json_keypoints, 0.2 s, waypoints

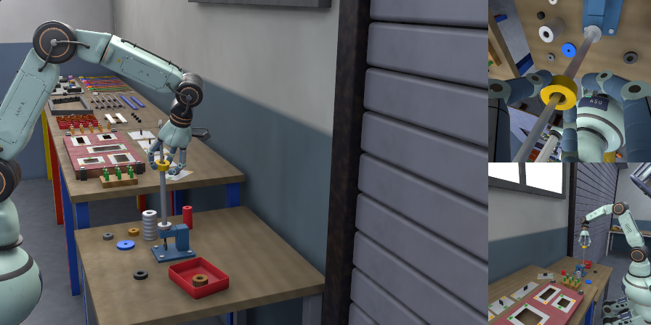R 400 -97 286, -11 40 -91, -72 -66 -20, 40, tips 0 -31 146, 21 12 145, -26 15 147. Base. Camera -319 -1431 753, 57 77 -29, 80 -60 0
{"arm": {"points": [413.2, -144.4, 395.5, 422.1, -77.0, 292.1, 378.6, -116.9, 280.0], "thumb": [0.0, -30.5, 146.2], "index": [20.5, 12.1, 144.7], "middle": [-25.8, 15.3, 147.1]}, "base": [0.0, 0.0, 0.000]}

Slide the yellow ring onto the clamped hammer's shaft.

{"arm": {"points": [412.2, -143.7, 377.6, 415.8, -81.5, 272.6, 383.2, -111.4, 263.5], "thumb": [0.0, -25.5, 144.7], "index": [21.1, 12.1, 144.0], "middle": [-21.1, 8.9, 145.3]}, "base": [-0.1, 0.0, 0.000]}
